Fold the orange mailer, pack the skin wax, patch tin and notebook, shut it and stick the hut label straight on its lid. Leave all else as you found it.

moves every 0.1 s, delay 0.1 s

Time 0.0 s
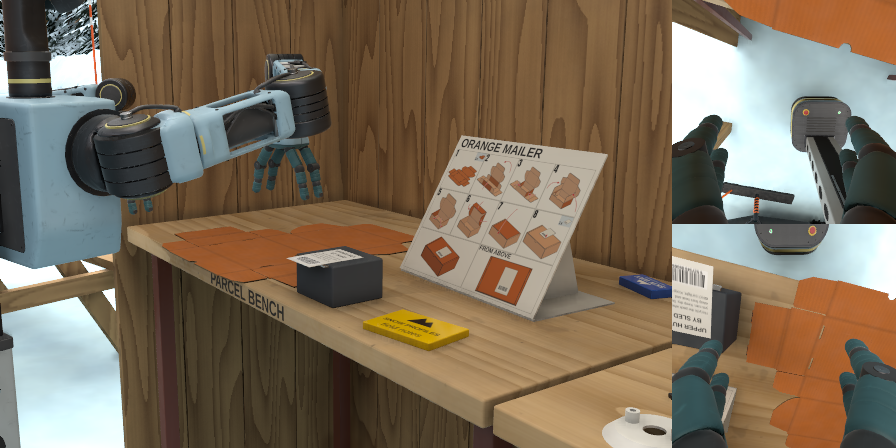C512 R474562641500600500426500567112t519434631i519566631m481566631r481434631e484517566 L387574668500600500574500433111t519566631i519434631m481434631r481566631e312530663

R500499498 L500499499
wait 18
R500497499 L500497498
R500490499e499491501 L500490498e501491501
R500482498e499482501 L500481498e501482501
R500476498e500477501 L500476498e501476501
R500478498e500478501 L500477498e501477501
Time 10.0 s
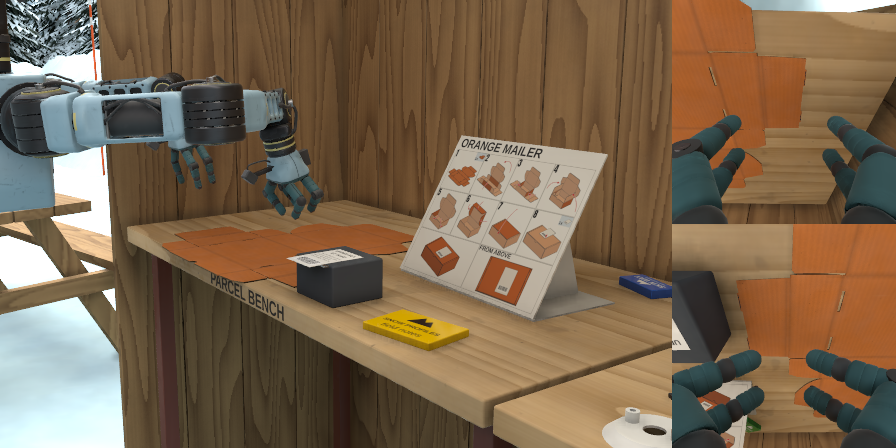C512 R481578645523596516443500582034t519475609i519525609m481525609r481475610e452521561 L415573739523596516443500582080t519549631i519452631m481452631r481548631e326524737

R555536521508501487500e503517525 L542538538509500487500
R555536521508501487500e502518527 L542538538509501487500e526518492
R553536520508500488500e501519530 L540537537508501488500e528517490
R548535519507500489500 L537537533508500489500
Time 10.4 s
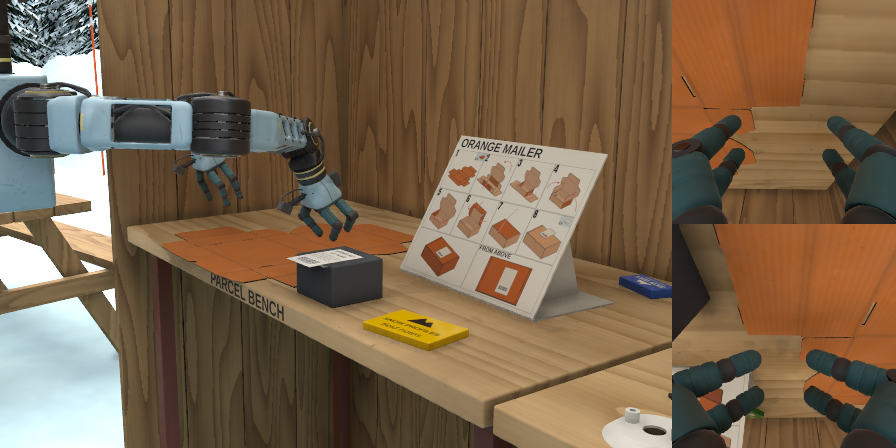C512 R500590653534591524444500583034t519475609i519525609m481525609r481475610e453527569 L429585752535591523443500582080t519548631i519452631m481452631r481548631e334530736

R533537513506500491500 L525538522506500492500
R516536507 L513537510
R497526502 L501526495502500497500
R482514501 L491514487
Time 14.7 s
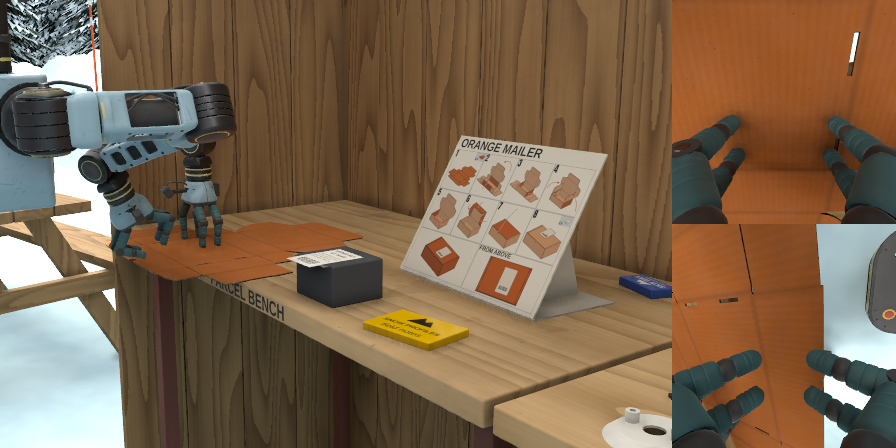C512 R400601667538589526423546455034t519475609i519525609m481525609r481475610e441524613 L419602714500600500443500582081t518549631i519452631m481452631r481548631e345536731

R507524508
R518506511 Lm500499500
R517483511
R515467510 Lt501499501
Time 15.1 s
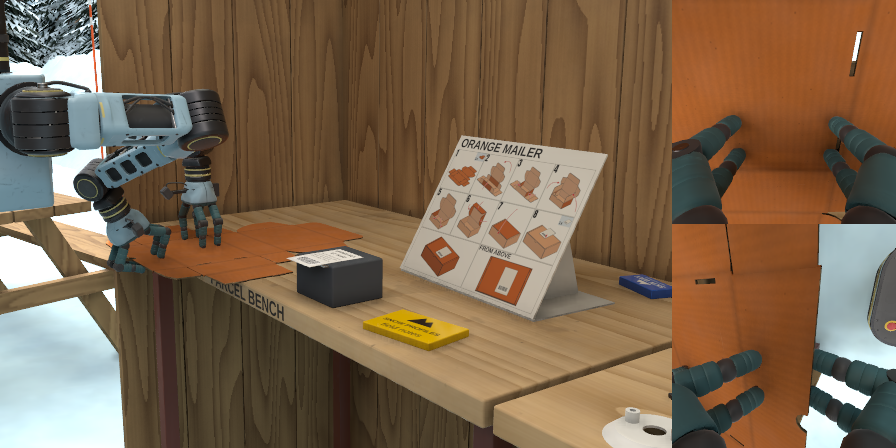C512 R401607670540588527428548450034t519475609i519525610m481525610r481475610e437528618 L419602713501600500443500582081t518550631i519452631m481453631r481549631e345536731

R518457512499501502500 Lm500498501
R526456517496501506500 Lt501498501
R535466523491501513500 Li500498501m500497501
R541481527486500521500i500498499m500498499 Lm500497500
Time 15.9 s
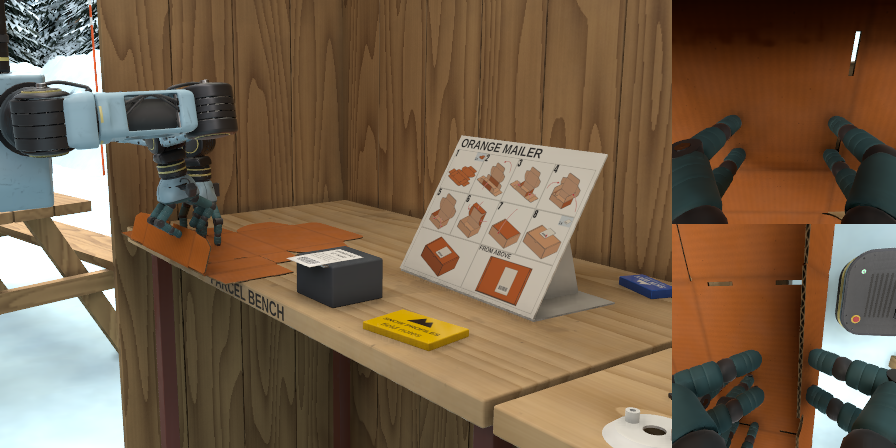C512 R419595682512599507419514443035t519475609i519526610m481526611r481475610e443523610 L419602714500600500443500582081t519549631i519452631m481452631r481549631e345536731

R512513508492500514500e493513510 Li500498500
R505506503m500497498
R494496495500501501500 Lt501498500
R484489487503501497500 Lm500496499
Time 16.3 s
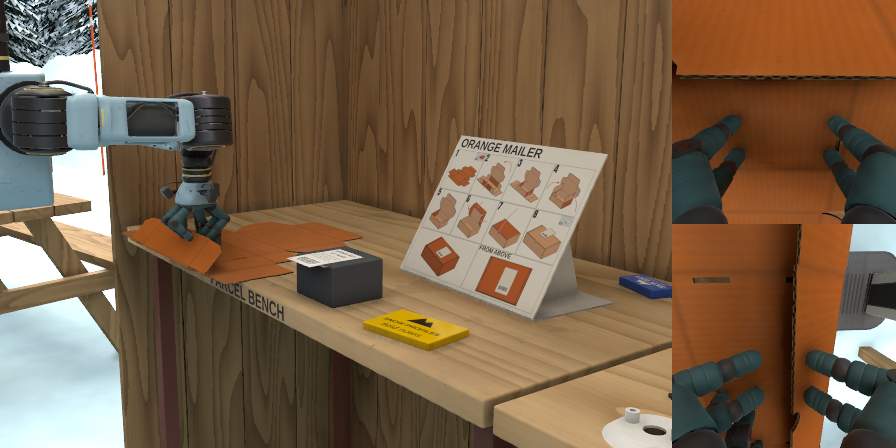C512 R422599684497600498418496443033t519475609i519524609m481525609r481475610e441528613 L419602714500600500443500582081t519549631i519452631m481452631r481549631e345536731

R477489477505501493500i500499500
R475494470507500490500m500499500 Lm500496499
R476500466508500488500i500500501 Lm500499500
R479503468508500489500m500500501e508488485 Lt500497501m500502501
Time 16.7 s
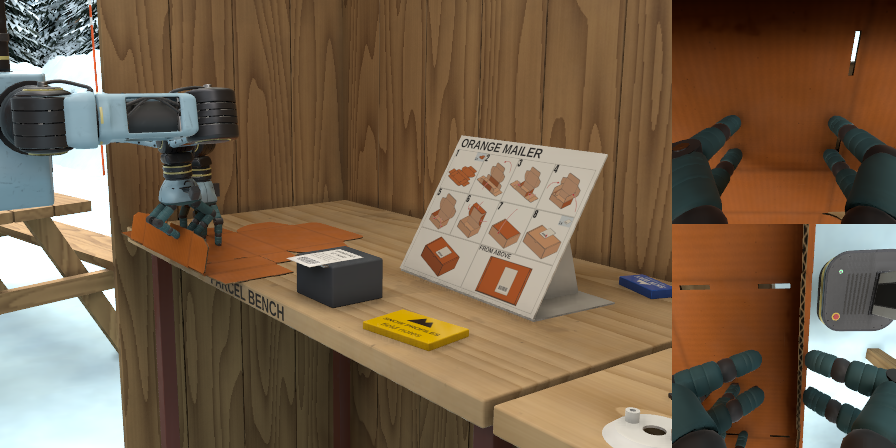C512 R415596677506600504418507443032t519475609i519524608m481523608r481475610e444525608 L419602714500600500443500582081t519549631i519452631m481449630r481549631e346536731

R486502477505500492500i500501501m500501501 L498510499500500500500
hold
R497500496i500501501m500501501 Li500497501m500502500
hold
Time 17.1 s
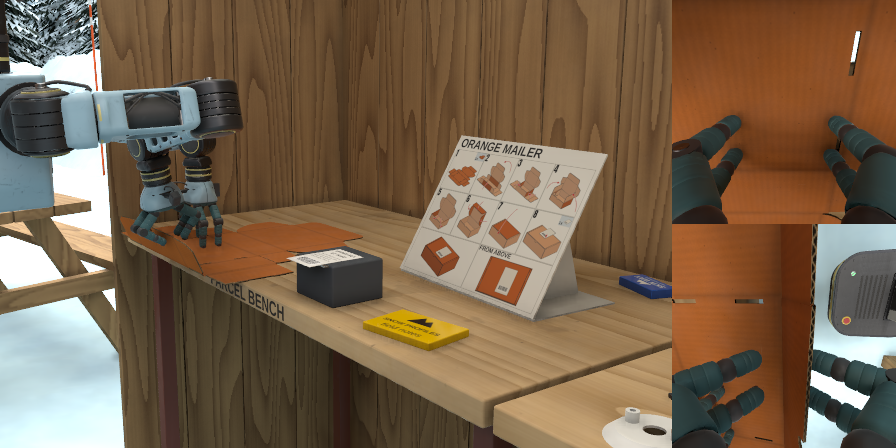C512 R411596670515598510419518444033t519475609i519524609m481524609r481475610e446522605 L419602713500600500443500582081t519549631i519452631m481449631r481549631e346536731

Lm500503500
hold
Lm500501500
hold
R501501500
Lt500497501r500499501
hold
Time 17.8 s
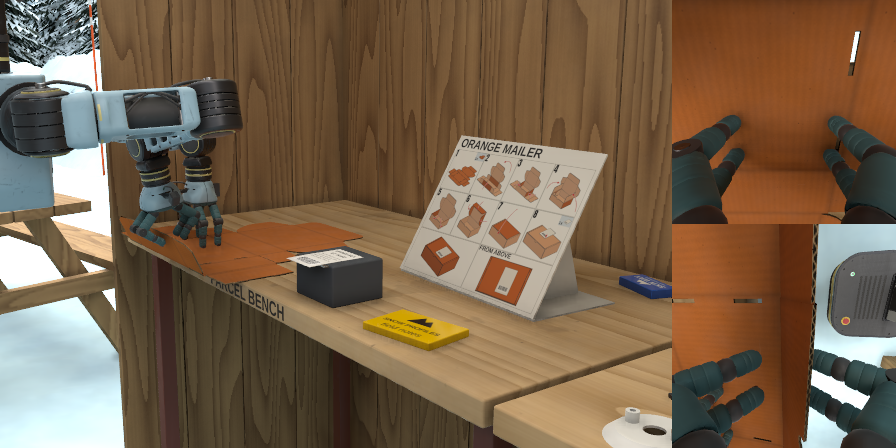C512 R411596670514598510419517444033t519475609i519525610m481525610r481475610e445522605 L419602714500600500443500582081t519549631i519452631m481451631r481549631e346536731

R501500500
Li500497500
L499510499t500497500
hold
R504501494
R511502483
R520505469
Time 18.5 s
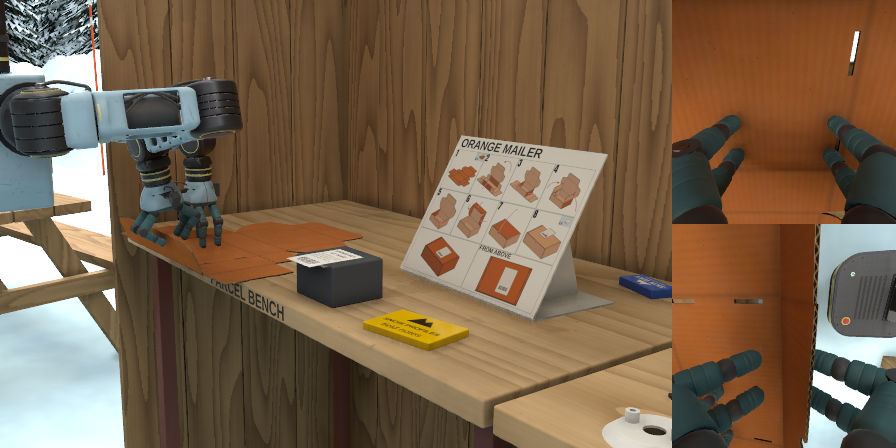C512 R411596670514598510419517444033t519475609i519525610m481525610r481475610e446522605 L419602714500600500443500582081t519548631i519451631m481451631r481548631e346536731

R529507455
R535508446
R538508441
R540505449e509495435
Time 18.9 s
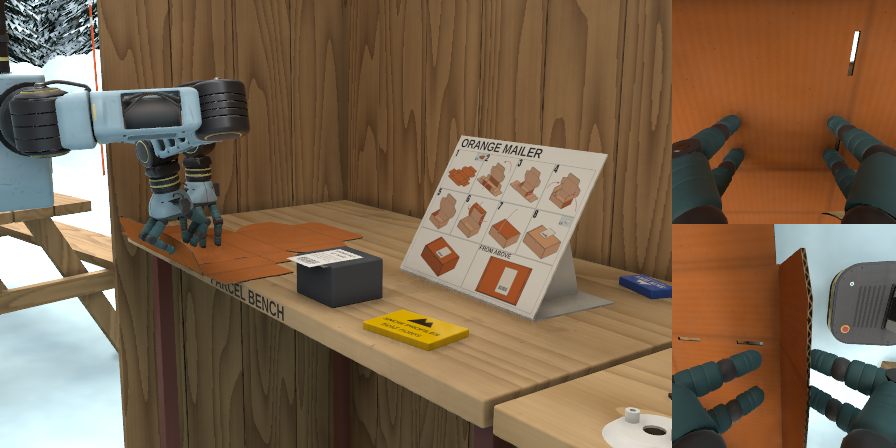C512 R419598658514598510419518444033t519475609i519525610m481525610r481475610e451522591 L419602714500600500443500582081t519548631i519451631m481451631r481548631e346536731

R542498466
R540490492499500501500
R536484517498500502500 Lr500499500
R525482536497500504500
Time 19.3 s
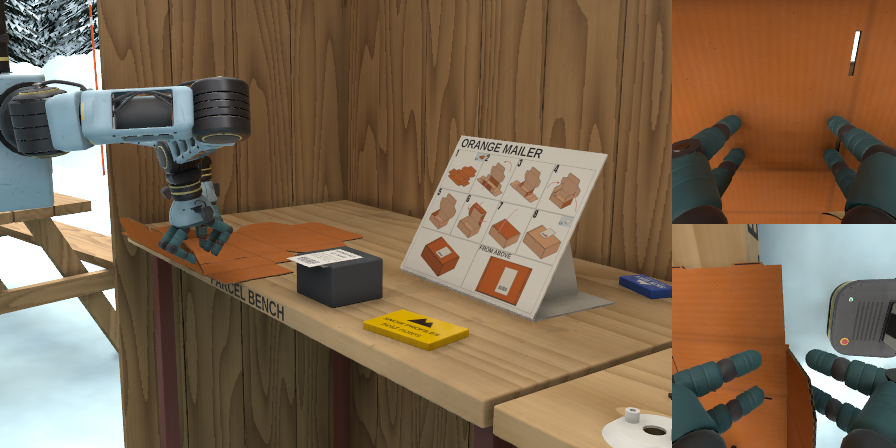C512 R432598645514598510419517444033t519475609i519525610m481525610r481475610e453520573 L419602713500600500443500582080t519549631i519452631m481452631r481549631e345536731

R512483547495500505500
R496486550495500507500m500499499
R480491548495500508500e490499555 Lm500499501
R467497540495500508500m500498498e488502550
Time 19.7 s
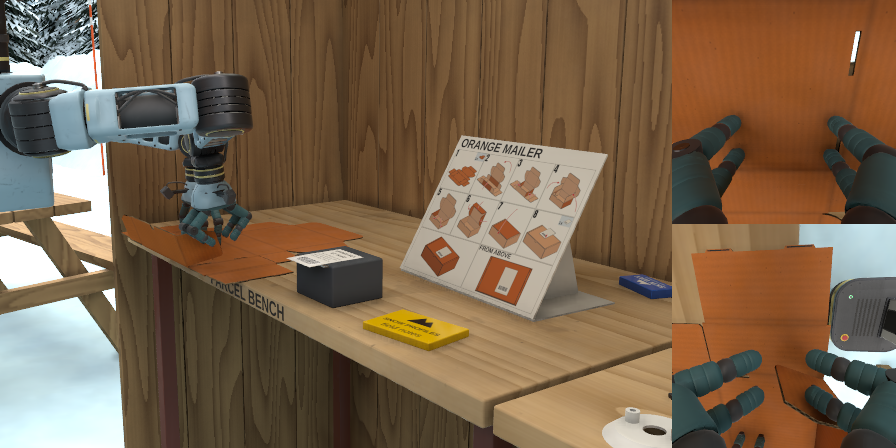C512 R438593658508599505418510443033t519475609i519525610m481526610r481475610e452519584 L419602714500600500443500582080t519549631i519452631m481452631r481549631e346536731

R459503530495500508500
R458508519496500506500
R462511509498501505500
R471511501 Li500496500
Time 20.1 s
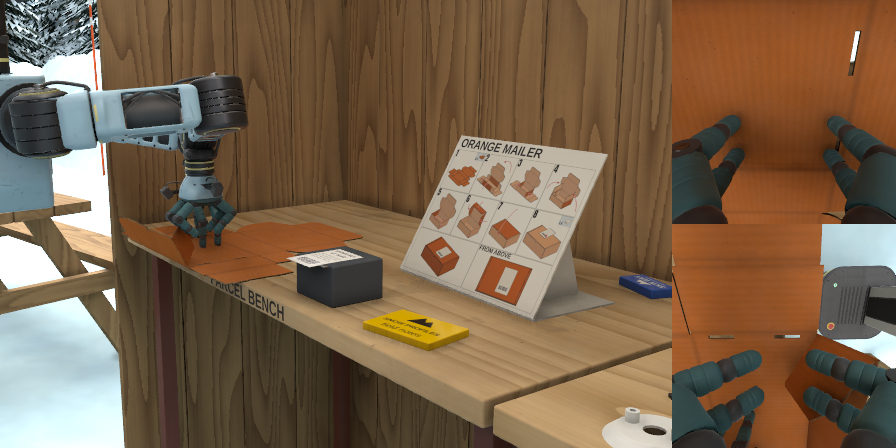C512 R426593669500600499418499443033t519475609i519525610m481524609r481475610e448520598 L419602714500600500443500582080t519548631i519451631m481451631r481549631e345536731

hold
R499501499500500500500m500501501
R514494500500500499500 Lt500498501
R522484498501500499500 Li500497500
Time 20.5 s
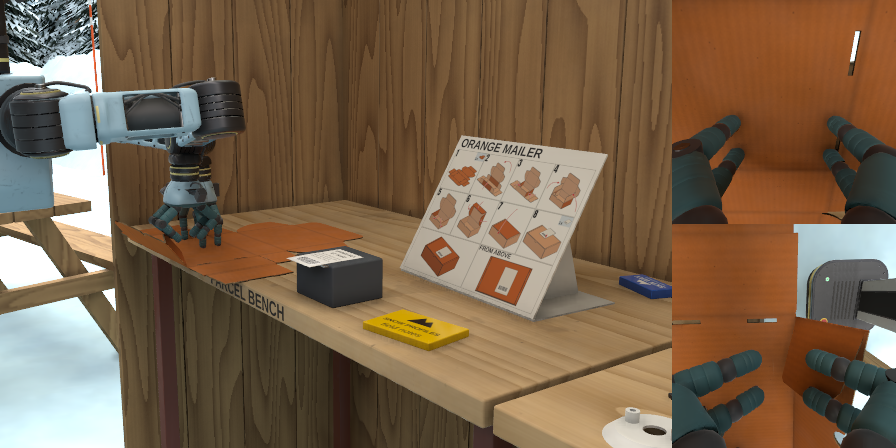C512 R419595669497600498418497443033t519475609i519525610m481524608r481475610e447522601 L419602714500600500443500582080t519548631i519451631m481451631r481549631e345536731

R522474494501500499500m500501501
R517468489501500499500
R510466487e504481483
R506472489
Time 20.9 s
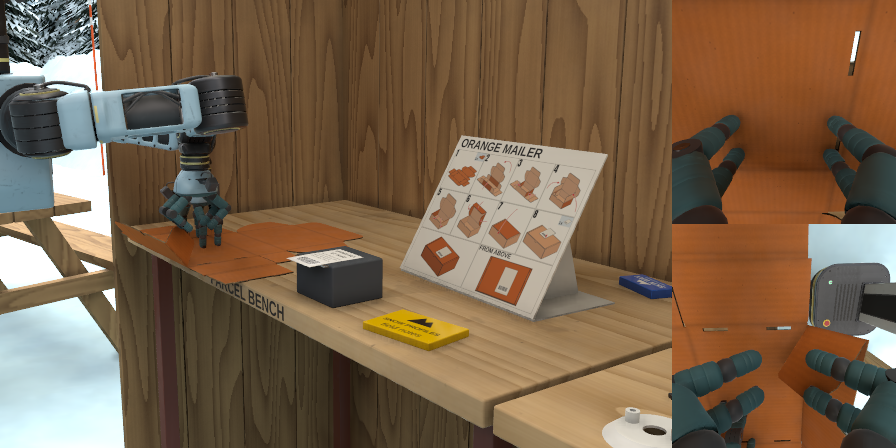C512 R425588668498600500418499443033t519475609i519525610m481525609r481475610e449519597 L419602714500600500443500582081t519548631i519451631m481451631r481549631e345536731

R502483493 Lm500499500
R501493497
Li500498500
hold
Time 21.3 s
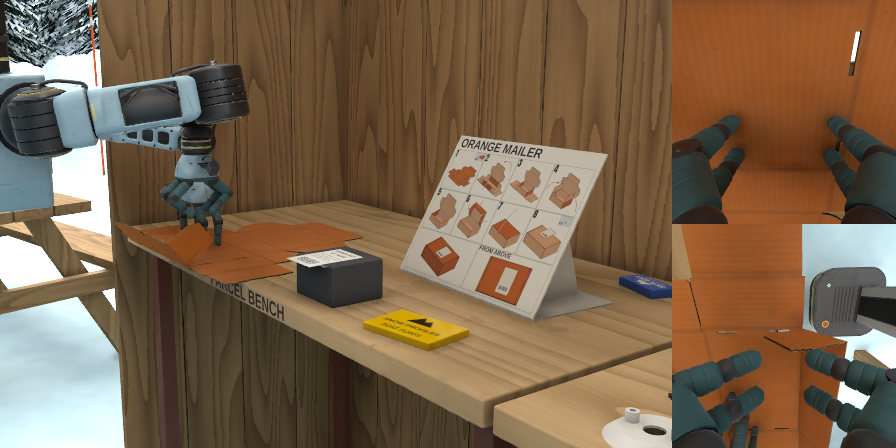C512 R427581665499600500418499443033t519475609i519525610m481525610r481475610e450515593 L419602714500600500443500582082t519549631i519451631m481452631r481549631e346536731

Lt499498501
Li500499500
Lm500499500
R501500501500501500500t500505500i500496500m500496500r500504500
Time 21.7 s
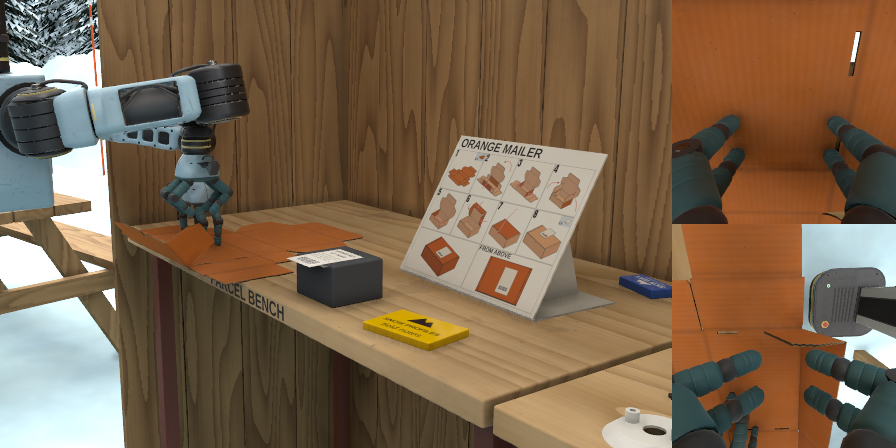C512 R427581665499600500418499443033t519475609i519525610m481525610r481475610e450515593 L419602713500600500443500582082t518549631i519451631m481452631r481549631e346536731

R506500503500508501500
R512500505500517503500t500505500i500495500m500496500r500504500
R520500508501530505500t500504500i500494500m500494500r500506500 Li500499500m500499500
R526500510502540507500t500502499i500497498m500496498r500503498 Lt500498500
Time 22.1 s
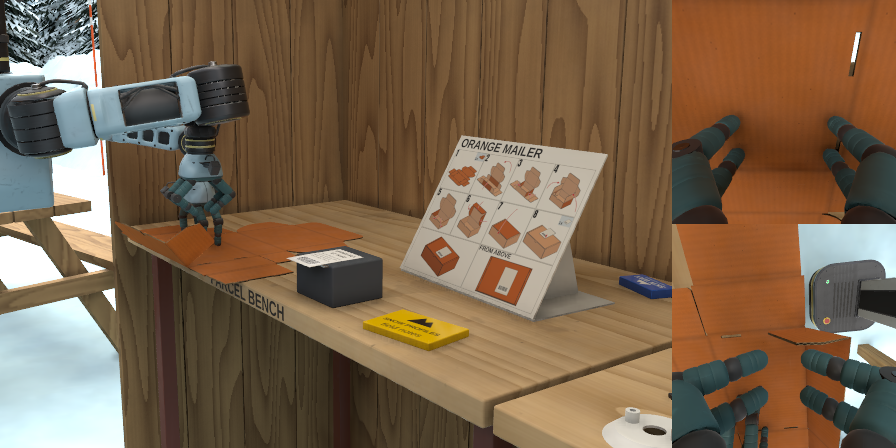C512 R429581666497600500412497453024t519481609i519520610m481521610r481479610e450515593 L419602713500600500443500582082t518549631i519451631m481452631r481549631e346536731

R531500512502548508500t500507496i500490494m500489494r500511494e502505495
R533499513502552508500t500503499i500496498m500496498r500504498e501502497
R534499514502553508500t500505497i500492496m500492496r500508496e501502498
R535499514502554508500t500498502i500503503m500503503r500497503e501503498
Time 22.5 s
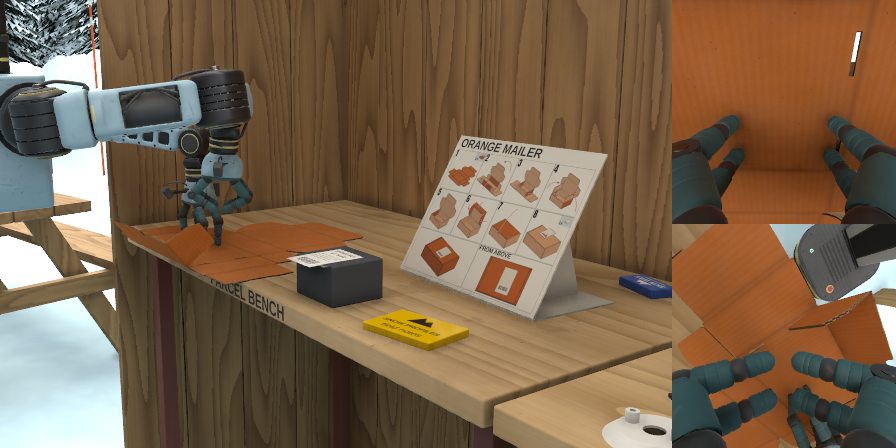C512 R438581670489599505401489504011t519486607i519513606m481513606r481486606e450517592 L419602713500600500443500582082t518549631i519451631m481452631r481549631e346536731

R535500513502554509500t500497502i500504503e501503498 Li500500501
R535502512502553509500
R538511509503548509500
R542522504504540509500
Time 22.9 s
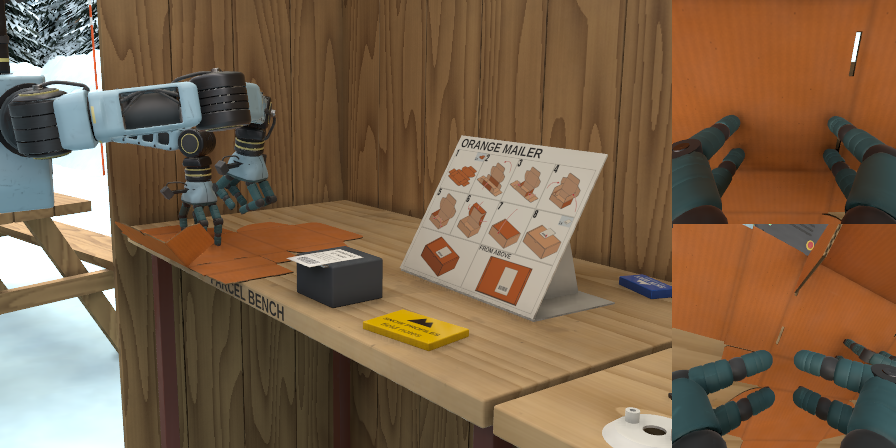C512 R450581675485598515423479560016t519483609i519516609m481516609r481484609e451518591 L419602713500600500443500582082t518549631i519451631m481452631r481549631e345537731

R543536497506526508500 Lt501497501
R542544491507514507500
R538548488508505505500 Lm500498500
R534547487507501504500 Li500501500r500499501
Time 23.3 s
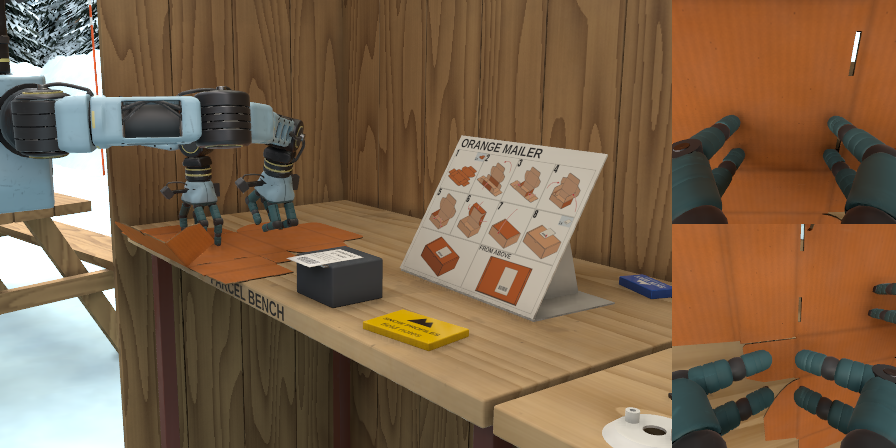C512 R463592674482595525446469578017t519483609i519516609m481516609r481483609e452525589 L419602713500600500443500582082t519549631i519451631m481452631r481549631e346537731

R523539492506500502500e499522501
R511531496
R503521501
R499514502
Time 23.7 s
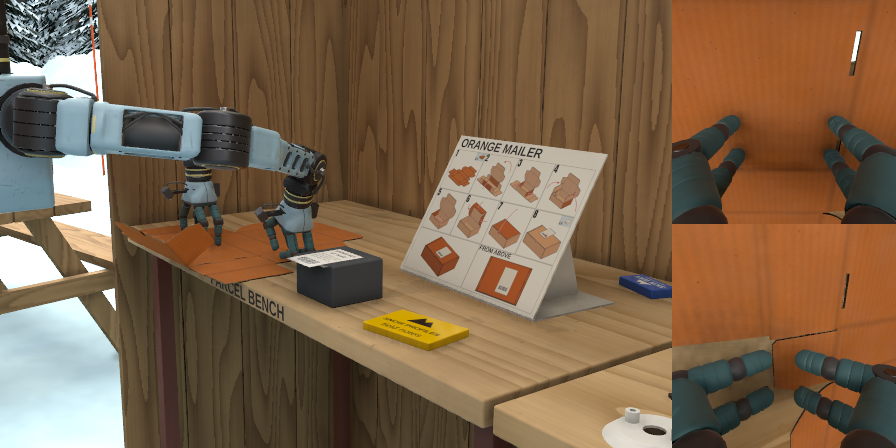C512 R471604672479593531448462577017t519483609i519516609m481516609r481483609e451533588 L419602713500600500443500582082t519549631i519451631m481452631r481549631e345536731

R497507504
R496503505
R495501507 Li500501501
R495501508 Lm500497501r500498500
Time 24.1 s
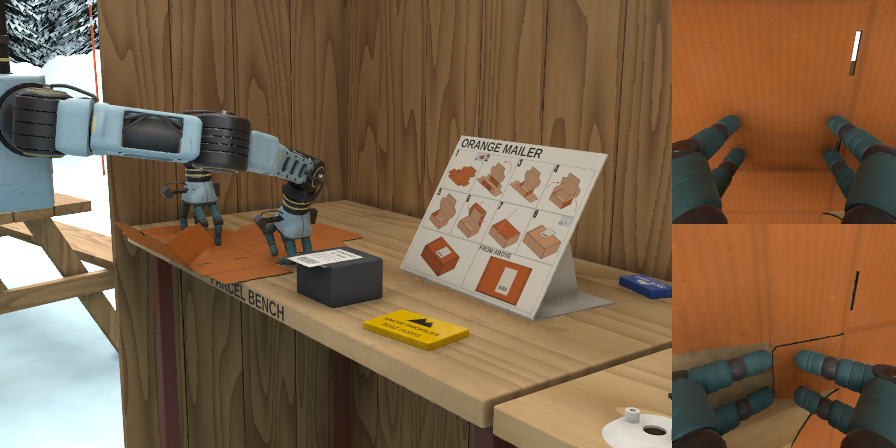C512 R470607673479593531448462576017t519483609i519516609m481516609r481483609e451535589 L419602713500600501443500582082t519549631i519451631m481452631r481549631e346536731

hold
R497500504
R498498504 Lt500496500
R498495504
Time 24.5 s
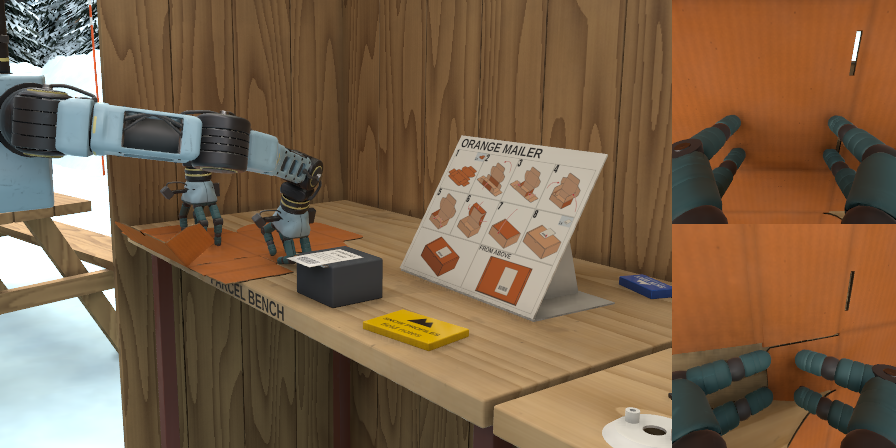C512 R469607674479593531448463576018t519482609i519516609m481516609r481482609e451535590 L419602713501600500443500582081t519549631i519451631m481452632r481549631e345536731

R498491504501500501500t500502500
R497488504502500502500 Lm500496500
R497484505504500503500r500503499 Li500501500
R495481507506500504500t500504499
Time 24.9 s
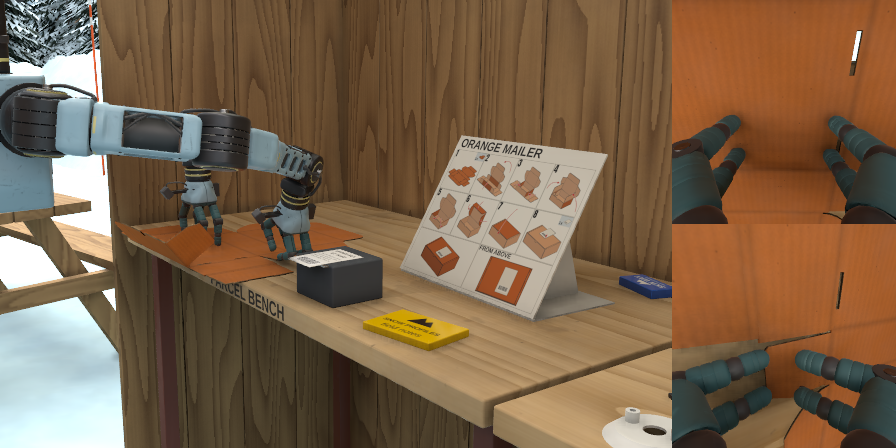C512 R469604674478592532448461576019t519481610i519516609m481516609r481481610e451534589 L419602713501600500443500582082t519549631i519451631m481452632r481549631e345536731

R493478510508500505500
R491477513509500505500r500504498 Lm500496499
R487477518509499502500t500505498
R484479523509499498500 Lt499495501m500495499
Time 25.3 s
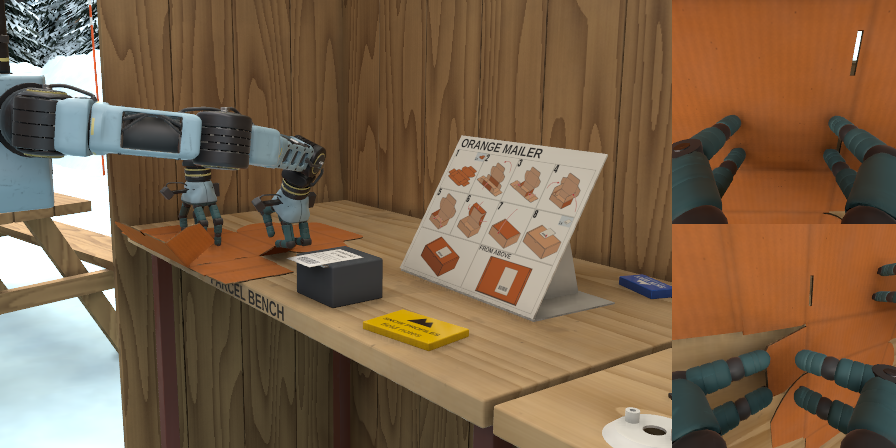C512 R468596676474588540450453573018t519482609i519516609m481516609r481483609e452533587 L419602713501600500443500582081t519550631i519452631m481452631r481549631e345536731

R480482530507500492500t500503500e500489503
R477488534504501488500t500501502r500501501e499483512 Lt499494501m500500501
R474496539499501484500t500499503r500499501e495482524 Lm500502501r500497501
R473505540494502482500t500496505r500498501e491483538 Lt500494501m500503500
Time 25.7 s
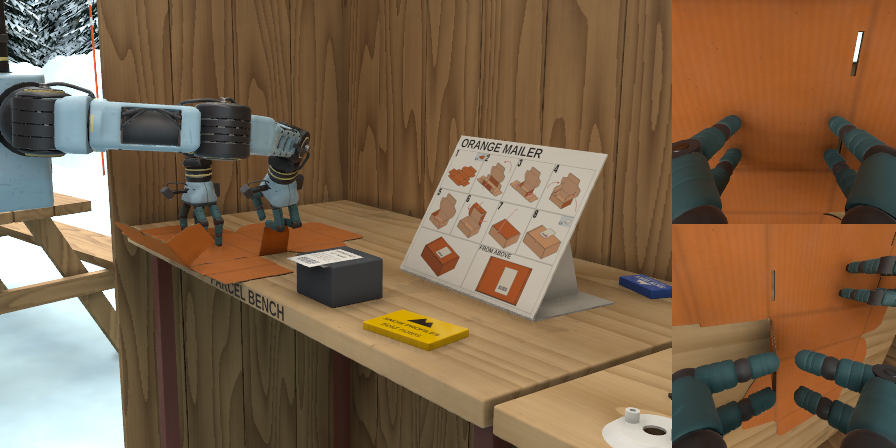C512 R462589685481587546446452569010t518490605i519516609m481516609r481485608e452530587 L419602713500600500443500582081t518549631i519452631m481448631r481549631e346536731

R474515539488503482500t500492506e484488551 Lm500504500
R477523536483505483500t500489507e475492561
R482528531481505484500t500489506e468498564 Lt500495501i500501501m500504500
R484527527481505485500t500494502
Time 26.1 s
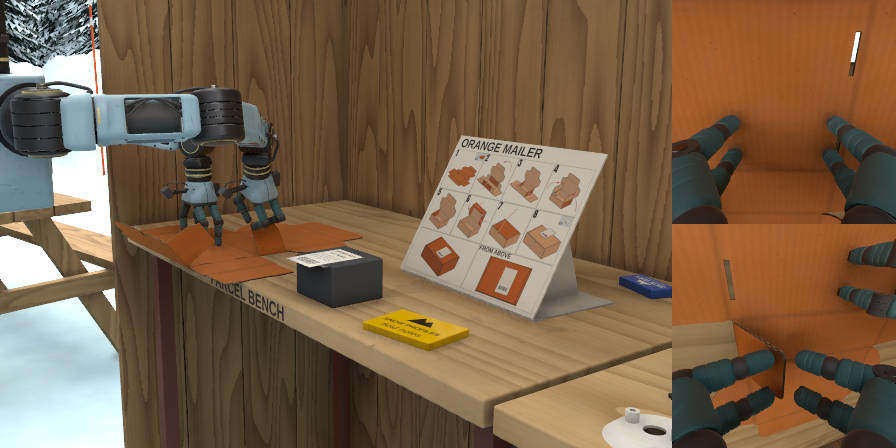C512 R454593697500594533441473576017t518483610i519516609m481516609r481484609e447525602 L419602713500600500443499582081t518548631i519451631m481449631r481548631e346536730

R487528520483505487500
R490527515486504489500 Li500502501m500504501
R494521508491503492500t500500499 Lt500496501
R497515504t500502499
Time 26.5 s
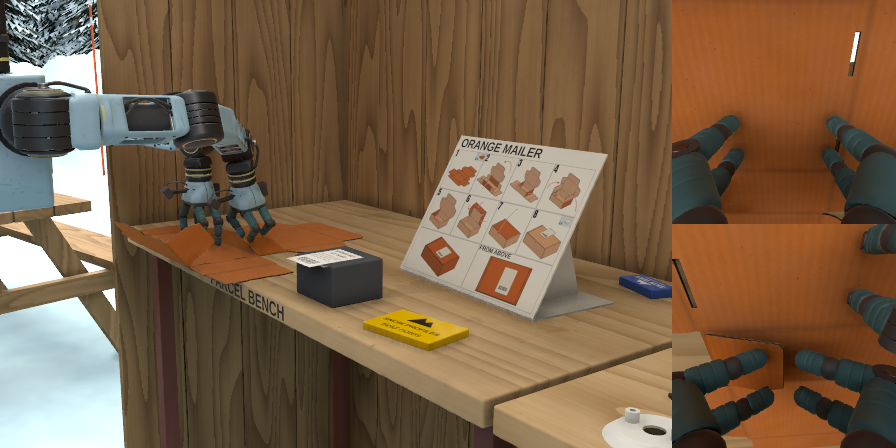C512 R451602703514598514443496582021t518479612i519516609m481516609r481484609e435528620 L419602713500600501443499582081t518548631i519450631m481451631r481548631e346536730

Lr500499500
R500503499t501503499
R504492494t501503499 Li500502502r500499500
R508480488t500503499 Lt501496500i500502501
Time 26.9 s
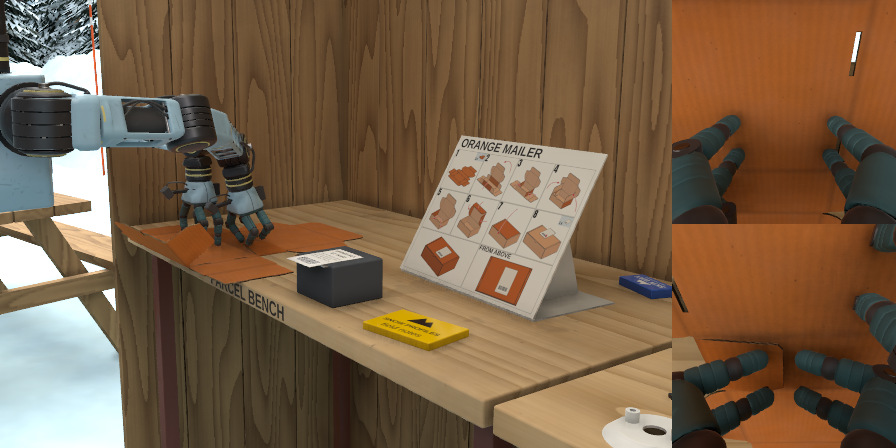C512 R450604703517598512443500582019t519481610i519516609m481516609r481484609e431530624 L419602713500600500443500582081t518548631i519451631m481452631r481548631e346536730

R516472478t500502500
R520471470500500501500t500502500 Li500503501m500502501
R524478464498500503500t500501500e524481469 Lr500501500
R524482463496500506500
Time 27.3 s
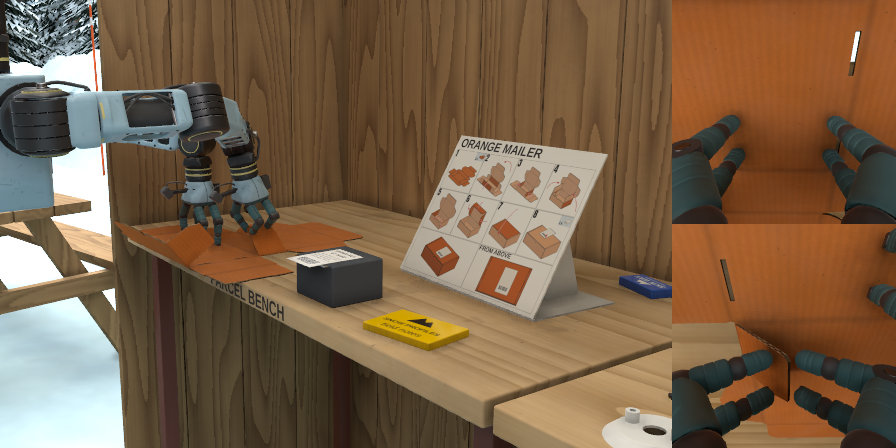C512 R455596696517598512443500582016t519484609i519516609m481516609r481484609e438524617 L419602713500600500443500582081t519548631i519451631m481452631r481548631e346536731

R521477466496500507500t500499500 Lt500497501
R516470467497500508500
R509474456501499512500 Li500503500m500501500
R503484441505499517500e526493431
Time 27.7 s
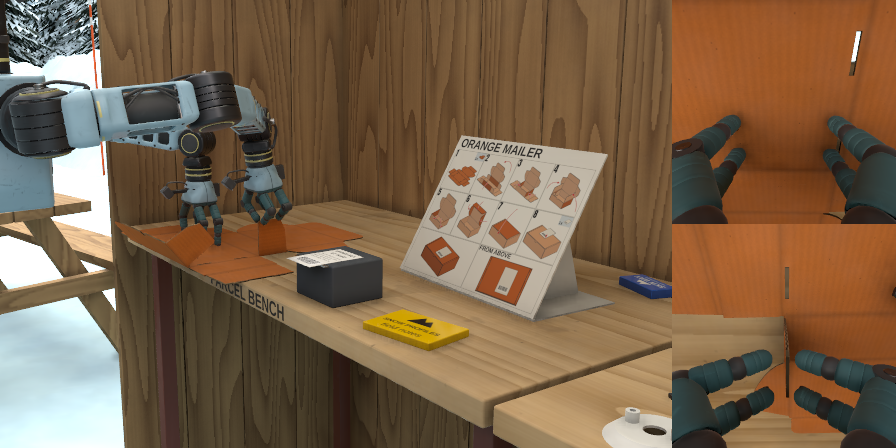C512 R461588685510599509443498582017t519483609i519516609m481516609r481484609e444519607 L419602713500600500443500582081t519549631i519451632m481453631r481549631e345536731

R495498427509499520500e525501411
R486507420512499520500e517509401 Le499500500
R475514419514499518500e506515397 Lm500500501
R467518422515499515500 L498510500m500499500
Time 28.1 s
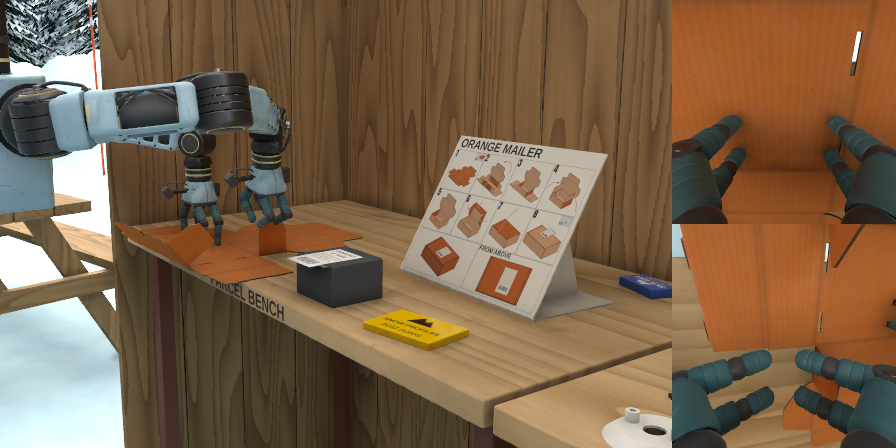C512 R459587662490598520445478580017t519483609i519516609m481516609r481484609e453518581 L419602713500600500443500582081t519549631i519452631m481453631r481549631e346536731

R462520426515499513500
R462520431514499511500
R466517442512500510500 Lm500498500
R473513454509500508500
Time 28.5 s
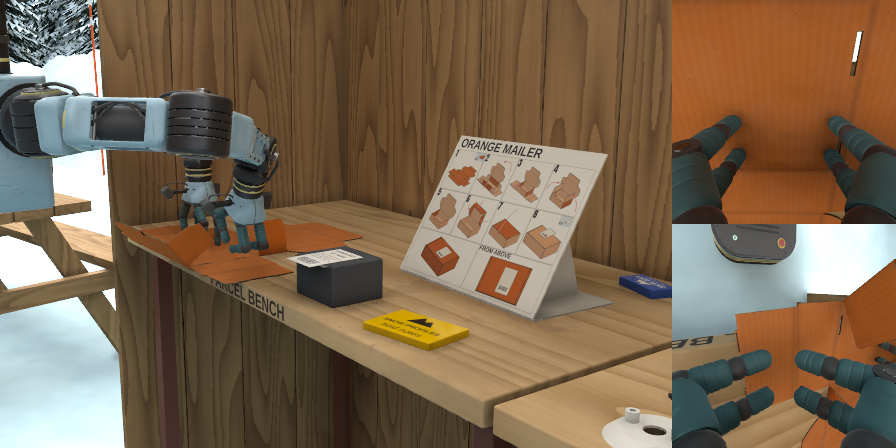C512 R448593638477591536448458574017t519483609i519516609m481516609r481484609e449524549 L419602713500600500443500582081t519549631i519452631m481453631r481549631e346535731

R483509472 Lt500495501r500499501
R491505486 Li500502501m500497501
hold
Lt500495500r500499500
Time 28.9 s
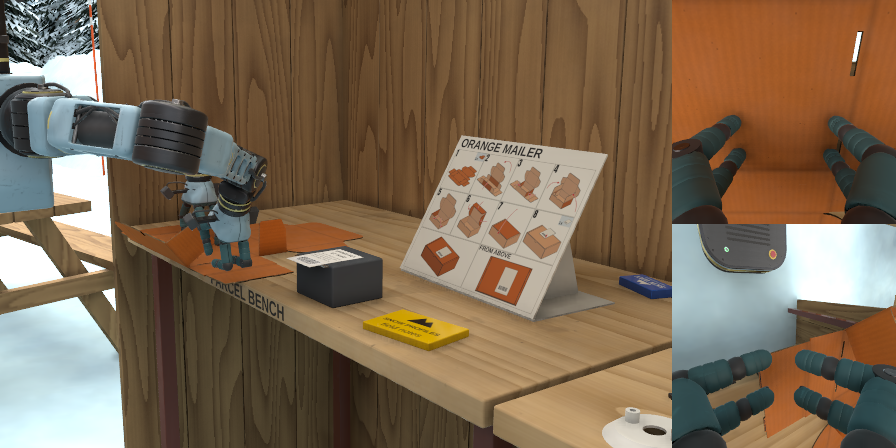C512 R442595628472587542451450572017t519483609i519516609m481516609r481484609e441527534 L419602713500600500443500582081t518549631i519452631m481453631r481549631e346536731

Lm500496500
Li500502500
R500507501501500501500t500492501i500509501m500509501r500491501
R500520501502500501500
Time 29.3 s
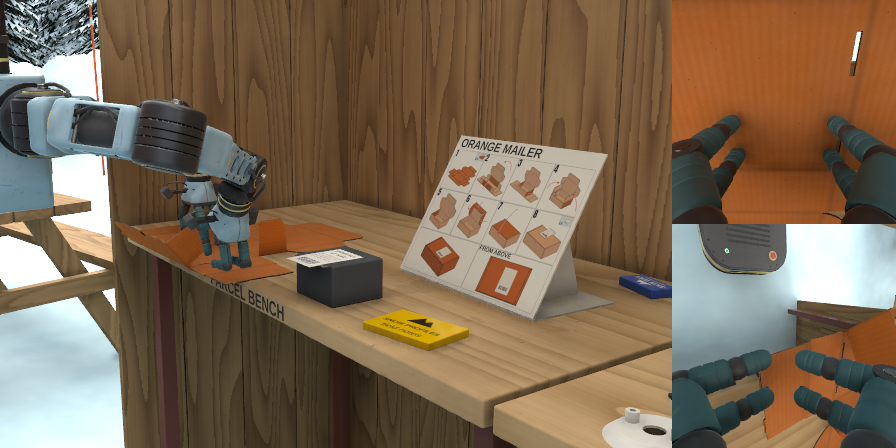C512 R442595628472587541451450572017t519483609i519517609m481516609r481483609e441527534 L419602713501600500443500582081t518549631i519451631m481452631r481548631e346536731

R498532503503500502500t500493500m500507500 Lm500496500
R496538506503500502500i500503500r500497500e507509512
R492531511503500502500e509507516
R488516518501500501500
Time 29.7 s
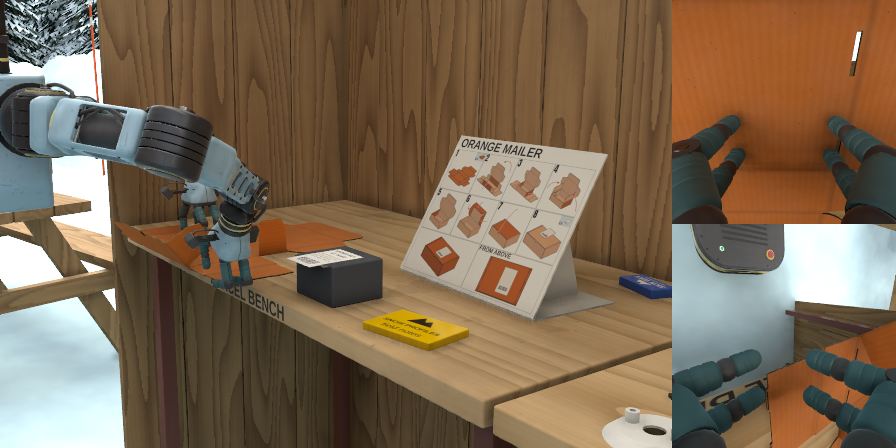C512 R441605630470585544452447570034t519475610i519525610m481524610r481475610e442529536 L419602713501600500443500582081t518549631i519451631m481452631r481548631e345535731

R489498521499500499500
R494482521497500497500 Lm500495500
R504473522496500497500 Lt501496501
R513470527
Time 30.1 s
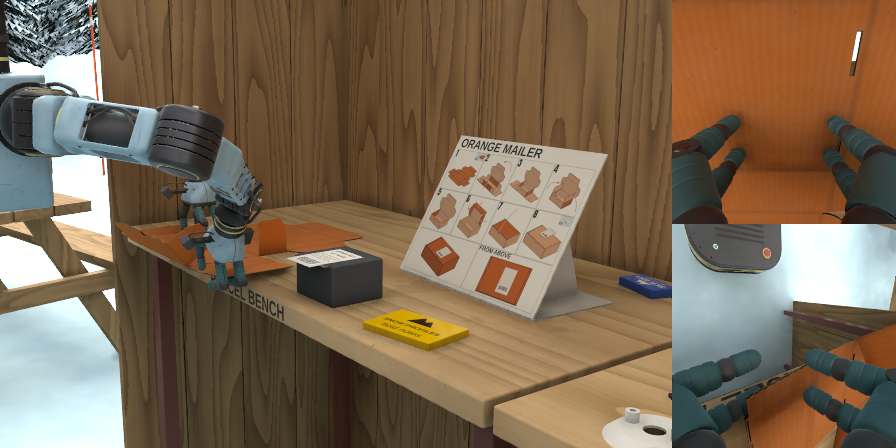C512 R438605636471585543452448570034t519475609i519525610m481525609r481475610e446530542 L419602713501600500443500582081t518548631i519451631m481452631r481548631e345535731

R518465531
R515458533500500500500
R506451534e509482524 Le500505499
R492448536499500499500 Li500503501m500494500r500500501
